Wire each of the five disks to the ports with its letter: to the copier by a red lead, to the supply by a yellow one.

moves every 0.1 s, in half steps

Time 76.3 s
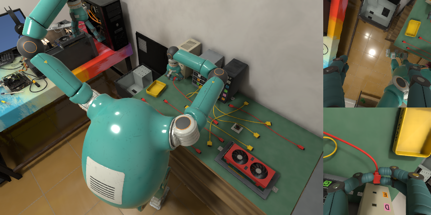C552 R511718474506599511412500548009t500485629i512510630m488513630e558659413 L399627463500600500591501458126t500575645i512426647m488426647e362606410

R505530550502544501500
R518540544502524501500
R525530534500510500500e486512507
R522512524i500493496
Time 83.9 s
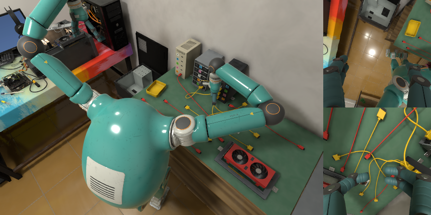C552 R563698408512599498523499597030t500476629i512523631m488523631e593645347 L399627463500600500591500458126t500575645i512426647m488426647e362606410

R553512414498534499500
R555516415498534499500
R555516415497534501500
R553516414497534501500
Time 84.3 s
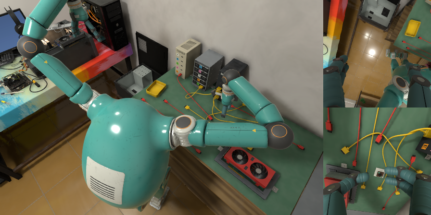C552 R575702389511599494547500588030t500476629i512523631m488523631e589644323 L399627463500600500591500458126t500575645i512426647m488426647e362606410

R552516413500534500500
R547516413500532500500e455498405
R538512420500528500500
R529510430498522499500
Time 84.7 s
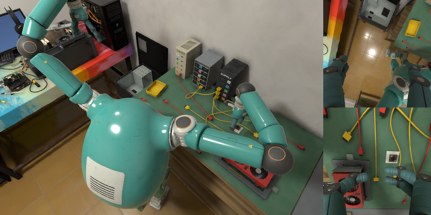C552 R584705370509599492566500575030t500476629i512523631m488523631e580643302 L399626463500600500591500458126t500575645i512426647m488426647e362606410

R519508445498516499500
R511504463500510500500
R505502483
hold
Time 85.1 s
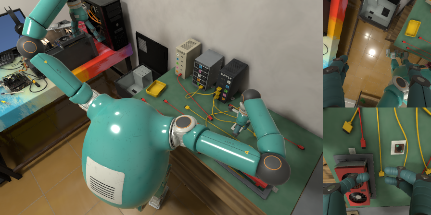C552 R587706364508599491571500571030t500476629i512523631m488523631e574643295 L399627463500600500591500458126t500575645i512426647m488426647e362606410

hold
R500500500
hold
B498505500
B495513501
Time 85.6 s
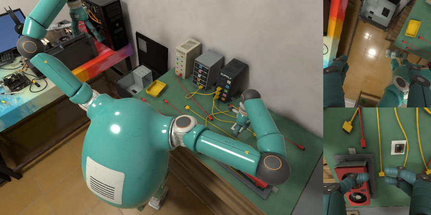C552 R586706364508599491571501571030t500476629i512523631m488523631e573643295 L399626463499600500591501458126t500575645i512426647m488426647e361606410

B491521501
B489526502
B488527502
B489524501
